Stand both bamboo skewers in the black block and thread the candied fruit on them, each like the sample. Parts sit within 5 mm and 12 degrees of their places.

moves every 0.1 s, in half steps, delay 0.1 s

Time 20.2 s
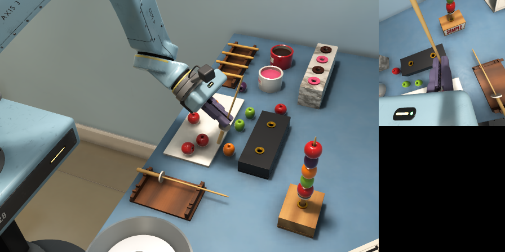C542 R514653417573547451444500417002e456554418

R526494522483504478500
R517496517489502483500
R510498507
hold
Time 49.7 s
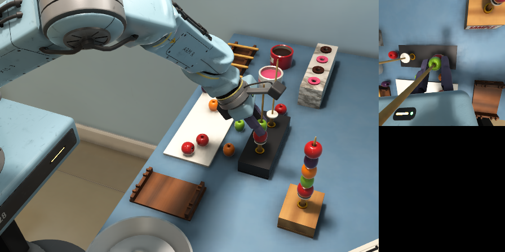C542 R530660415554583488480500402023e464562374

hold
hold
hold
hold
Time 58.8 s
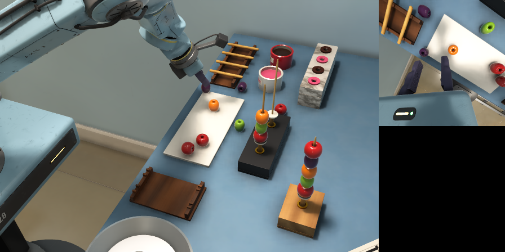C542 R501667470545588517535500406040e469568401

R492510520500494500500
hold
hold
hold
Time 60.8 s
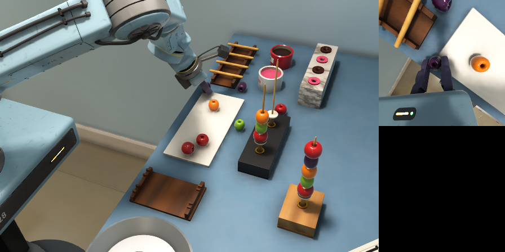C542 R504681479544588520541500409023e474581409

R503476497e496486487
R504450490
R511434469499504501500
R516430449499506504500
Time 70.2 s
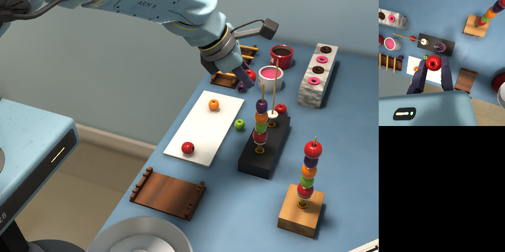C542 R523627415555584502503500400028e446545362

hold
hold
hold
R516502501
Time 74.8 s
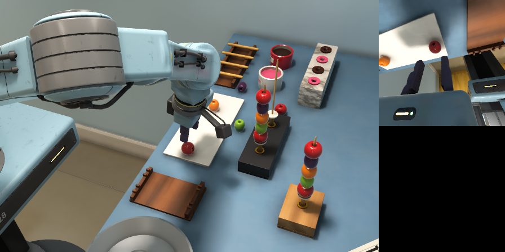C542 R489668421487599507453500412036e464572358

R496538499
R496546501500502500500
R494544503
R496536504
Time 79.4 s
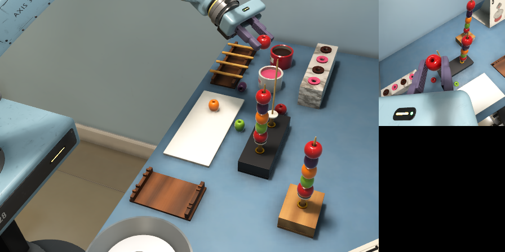C542 R531625442562537431426500433028e455558429

R528506471
R521510479
R510516487
R501524496
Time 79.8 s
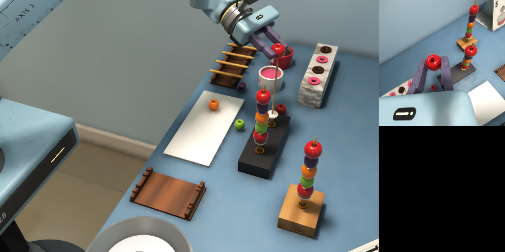C542 R537627436562537431426500433028e458559426

R500534500
R500544500e517528500
R499560501
R500572500
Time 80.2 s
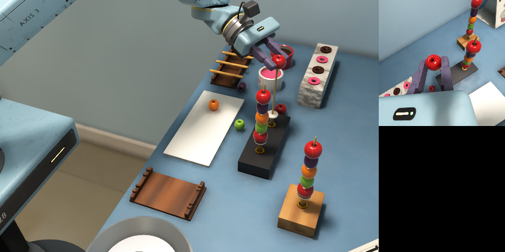C542 R537634435562537431426500433028e461564426

R499580501
R500580500
R500578500e523556508
R499576501e523556505
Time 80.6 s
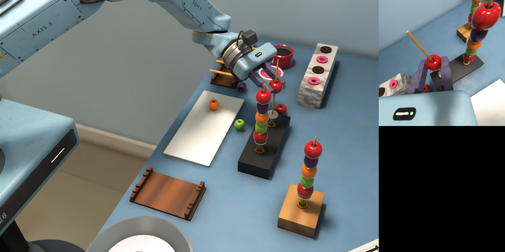C542 R537650435562537431426500433028e465574429

R499564499
R500546500
R500524500
hold
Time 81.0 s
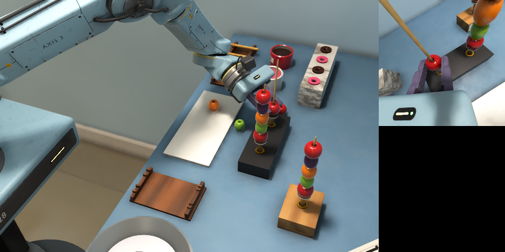C542 R537664435562537431426500433028e469585430

hold
hold
R500500500500500503512
hold
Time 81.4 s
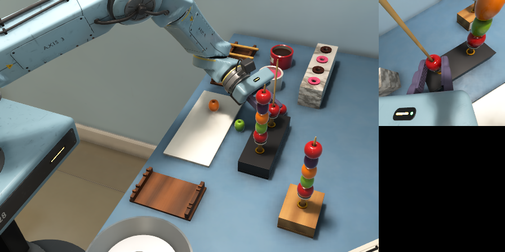C542 R537665435562537431426500433028e469585431

R500500500500500500500
hold
hold
hold
R485492513
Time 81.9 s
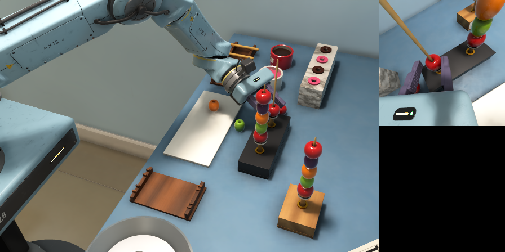C542 R537665435562538431426499433040e469585431

R469484526
R459480536501498501500
R461484534504496504500
R469494523509492508500
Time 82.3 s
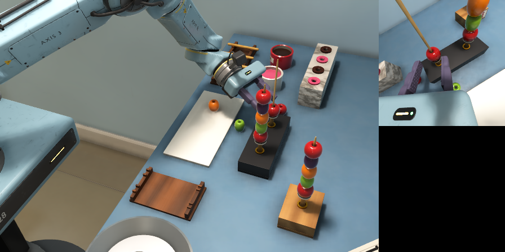C542 R532663440563538432427500432040e466581434

R477508509514488514500
R479518502517484520500e511476446
R477520500519480521500
R477520500519480521500
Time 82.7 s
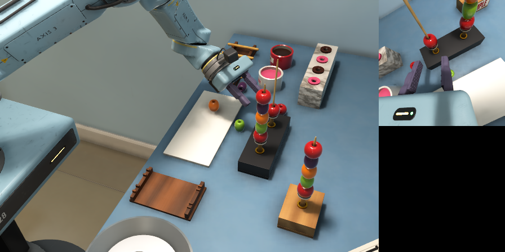C542 R526663443564548440432499427040e466576428

R476520502519480524500
R476520502517480525500
R475518500516480524500
R475518500514480525500
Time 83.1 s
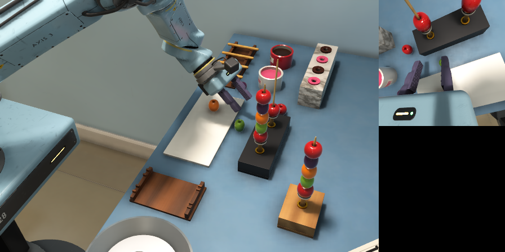C542 R520668444561568460446499416040e468571416

R476518499513482524500
R482514499510486518500
R487508502507490513500
R493504501504494507500
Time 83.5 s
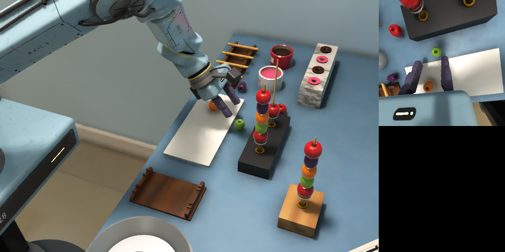C542 R515672444553581475458500409040e469570406

hold
hold
R510516496e510518493
R517532491
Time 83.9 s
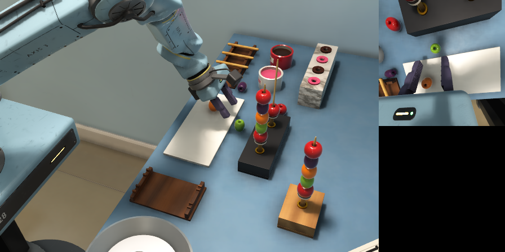C542 R514672444551583478460500408040e469570404

R521540490
R520538494
R518532496
R514522497
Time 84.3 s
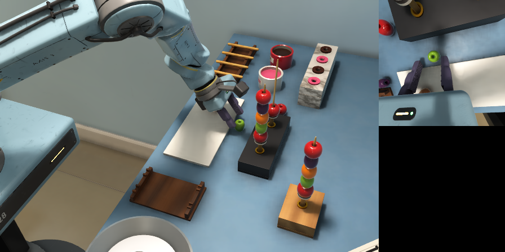C542 R518680442551583478460500408040e473577403

R507512499
R503506500
hold
hold
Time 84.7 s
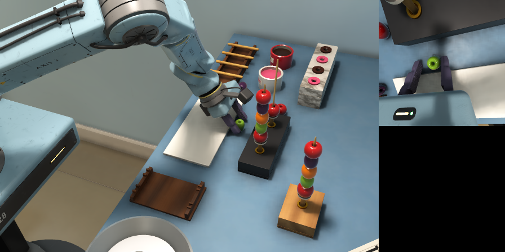C542 R520683442551583478460500408040e474580403

R500500500500502500482
hold
hold
hold
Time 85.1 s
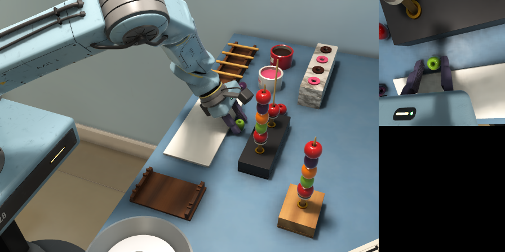C542 R520683442551583477459500409032e474580404

hold
hold
R501472499
R503442500500502500500
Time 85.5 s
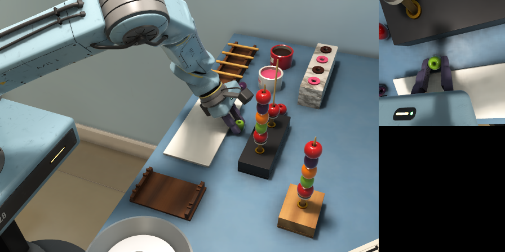C542 R520683442551583477459500409023e474580404

R504418499500510500500e479448488
R507404499500518500500
R513396498500522500500
R516394501499524501500
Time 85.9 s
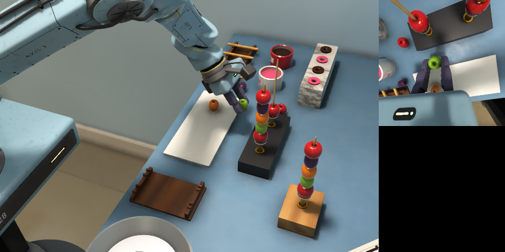C542 R522664441549583473451500413023e469569402

R521394498499526501500e472454503
R524396498500526500500e476464504
R530400498500524500500e479470513
R535404501500524500500e483480520
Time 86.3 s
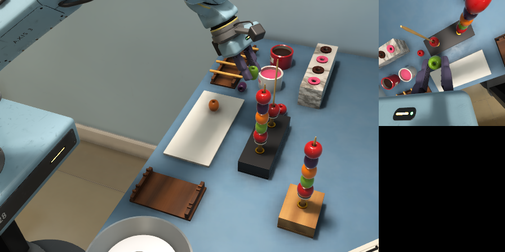C542 R527640441542583464435500424023e463558403

R534428500500518500500e492492520
R527452498500512500500e497500517
R514476500e500502511
R506494500499502499500e501502504
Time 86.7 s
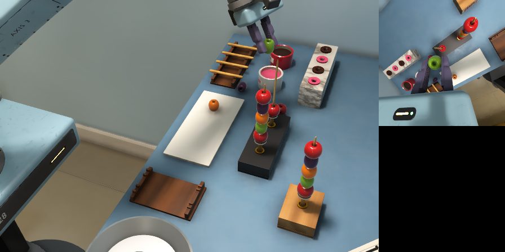C542 R533626441537583459426500432023e460556407

R500500500
hold
hold
hold
R513502487
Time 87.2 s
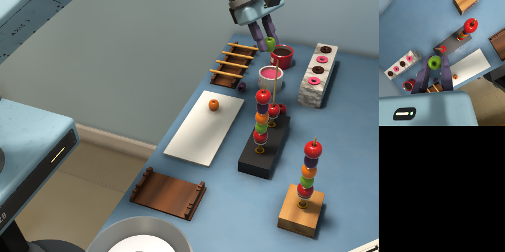C542 R533626441538583459426500433023e460556407

R521504476
R521508476
R514510483
R507516493
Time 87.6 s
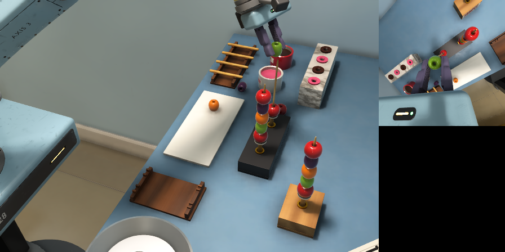C542 R536627437538583459426500433023e462557406

R503524497
R500538500
R499550501
R499566501
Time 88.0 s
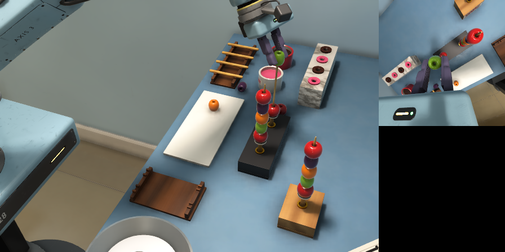C542 R537632436538583459426500433023e463560405

R500578500e525542500
R500582500e528548500
R500582500
R499568501
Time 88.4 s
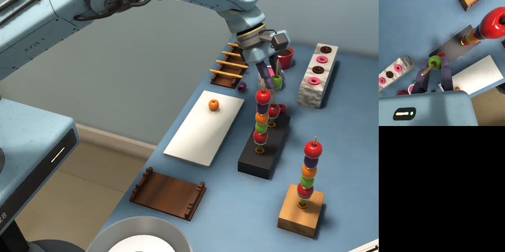C542 R537648436537583459426500433023e468568405

R499550501
R499526499
hold
hold
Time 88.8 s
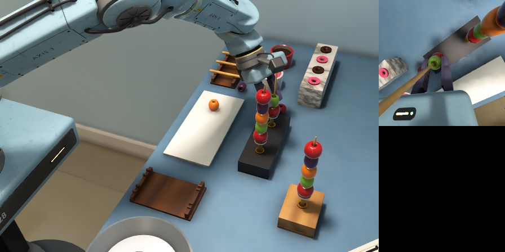C542 R537660436538583459426500433023e471574407

hold
R500500500499500501517
hold
hold
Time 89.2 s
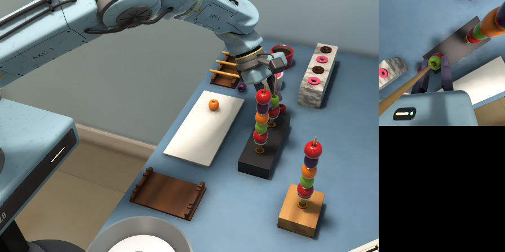C542 R537660436537583458426500433023e471574407

R500500500
hold
hold
R492484506
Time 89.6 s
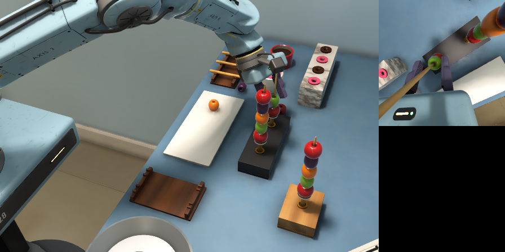C542 R537660436537583458426499433040e471574407

R480466514
R472456523
R469460529
R459486533e490484510
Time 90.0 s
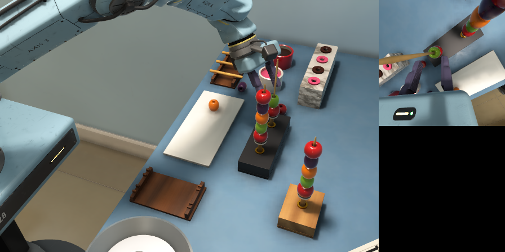C542 R533653440537583458426499433040e469569408

R451514536
R444534540
R433542549
R428544550
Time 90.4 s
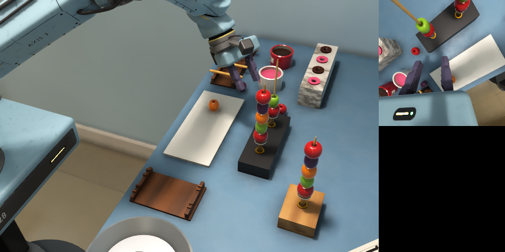C542 R521656449537583458426499433040e467567412

R430546546e499518535
R431546547e500522537
R437540545e499520538
R447532537
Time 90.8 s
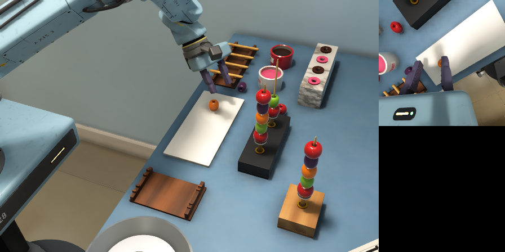C542 R506666459537583458426499433040e467571421

R465522524
R485510510
hold
R500500500
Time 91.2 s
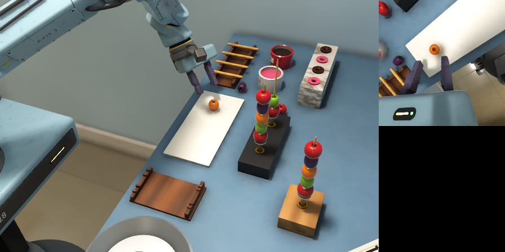C542 R499670464537583458426499433040e466573426

hold
R501504499
R507516493
R513530487
R515538484
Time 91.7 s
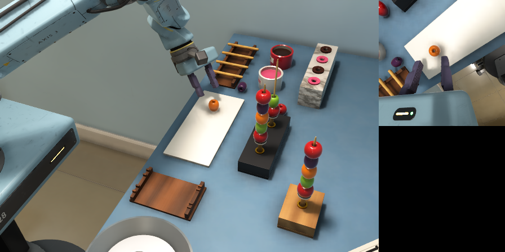C542 R500673463537583458426499433040e467574426

R517536486501500499500
R514532489
R511522491
R507512496
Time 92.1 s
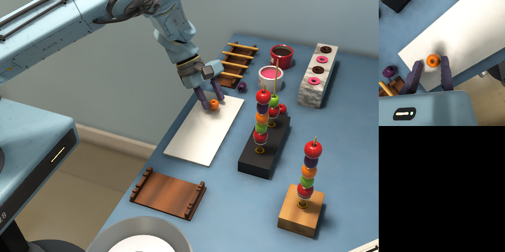C542 R503680460538583459426500433040e469580425

R503506497
hold
hold
R500498500500500500485
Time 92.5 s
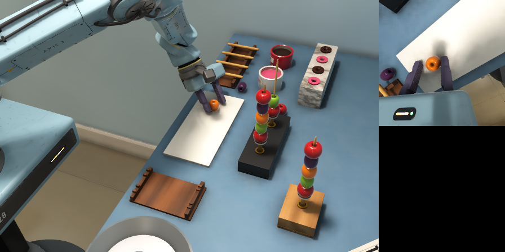C542 R504681459538583459426500433040e470581425

hold
R500500500
hold
R500500500500500500497
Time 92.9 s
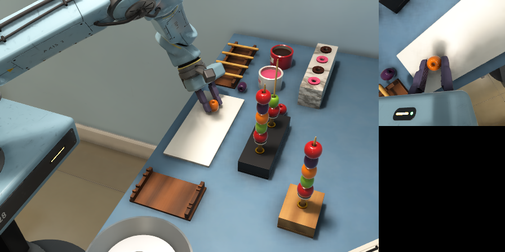C542 R504681459538583459426500433026e470581425

hold
hold
R501476499e498488490
R506450497
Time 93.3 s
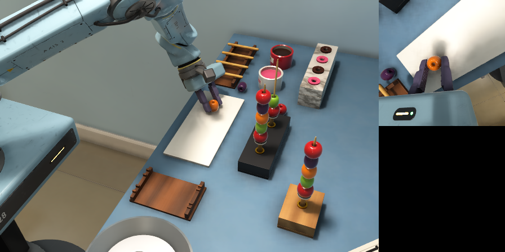C542 R504681459538583459426500433026e470581425

R518428490
R529418481
R539414474
R545414471e487454462
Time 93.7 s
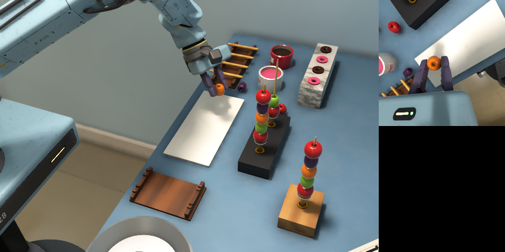C542 R509665456538583459426500433026e467571420

R546416470
R549416467
R551418468
R552418467
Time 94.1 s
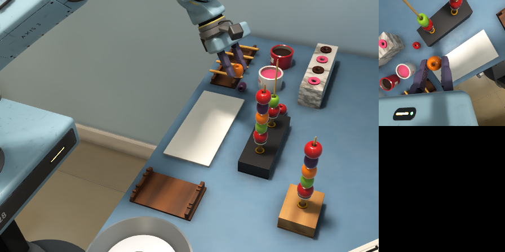C542 R519646450538583459426500433026e463561413

R552422467e490480476
R551426468
R539446474
R528462483
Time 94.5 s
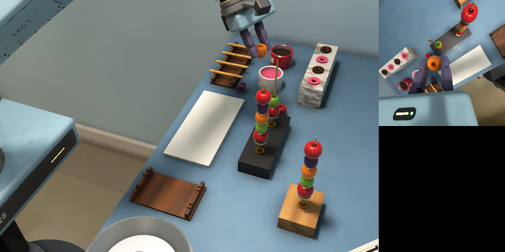C542 R530629442538583459426500433026e461556408

R514482491
hold
R500500500
hold
R501500499
R511500489
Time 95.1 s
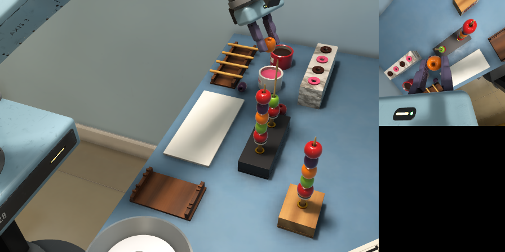C542 R533626441538583459426500433026e460555407

R520502477
R521508476
R515512484
R507518493
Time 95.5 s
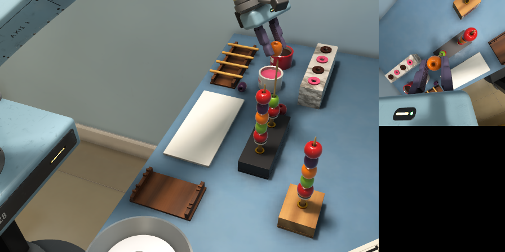C542 R536626437538583459426500433026e461556405

R503526497
R500542500
R500558500e520530497
R500572500e525538497
